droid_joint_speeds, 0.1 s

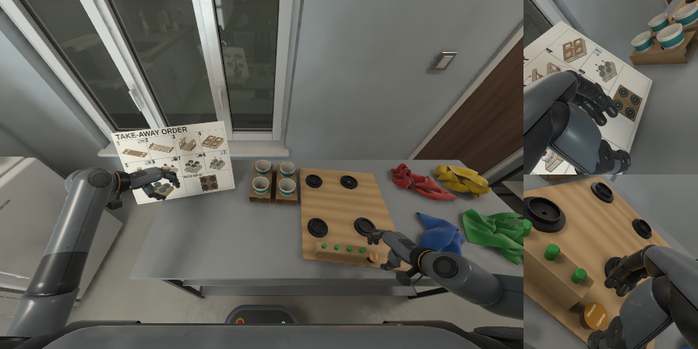R joints 9 119 -78 130 -52 -22 148, 309 -378 64, -1 0 -100, 100 1 -1, 58, tips 17 9 123, 27 84 125, 6 84 125, -13 40 66. L joints -5 37 14 114 72 -72 -32, 507 341 134, 13 -21 -97, -77 60 -23, 44, tips 17 -17 124, 26 -77 124, 6 -77 124, -15 -77 121. Torso joints 742. Base. Head 0 49. Camera 128 -1 654, 66 0 -75, 0 -100 0

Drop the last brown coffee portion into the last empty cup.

[0.00, 0.00, -0.01, -0.01, -0.03, 0.01, 0.03, 0.39, 0.000, 0.000, 0.000, 0.000, 0.000, 0.000, 0.000, 0.000, 0.000, 0.000, 0.000, 0.000, 0.00, 0.00, -0.01, 0.01, -0.01, 0.00, 0.01, 0.54, 0.000, 0.000, 0.000, 0.000, 0.000, 0.000, 0.000, 0.000, 0.000, 0.000, 0.000, 0.000, -0.001, 0.000, 0.000, 0.00, 0.00, 0.00]
